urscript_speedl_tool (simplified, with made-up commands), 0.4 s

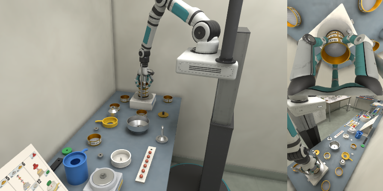R 7 571 1492, -1 100 0, -97 -1 23, 74, tips 0 -43 147, 43 -13 146, 27 38 147, -27 37 147, -42 -13 146. Base. Camera 749, 0 41 91, 100 -1 0

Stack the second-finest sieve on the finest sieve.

speedl(in_tool([0.000, 0.000, 0.004, 0.00, 0.00, 0.00]), a=5)
rq_move(150)
set_thumb([0.000, -0.029, 0.008])
set_index([0.034, -0.012, 0.011])
set_middle([0.024, 0.033, 0.010])
set_ring([-0.023, 0.032, 0.011])
set_little([-0.034, -0.010, 0.010])
set_base([0.000, 0.000, 0.000])
